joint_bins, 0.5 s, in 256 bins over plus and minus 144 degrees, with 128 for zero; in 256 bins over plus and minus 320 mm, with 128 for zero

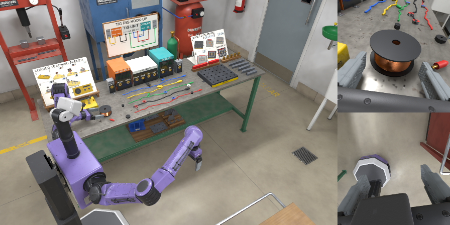R joints 143 53 52 76 69 132 147, 516 -402 1123, 0 0 -100, 0 -100 0, 94. L joints 152 40 -52 118 133 -80 37, 428 544 881, 95 -4 -31, -4 -100 0, 94. Torso joints 675. Base. Camera -111 -973 2197, 48 58 -65, 77 -64 0

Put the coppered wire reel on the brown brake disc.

128 128 128 128 128 128 128 255 125 129 133 125 129 132 127 255 128 128 128 128
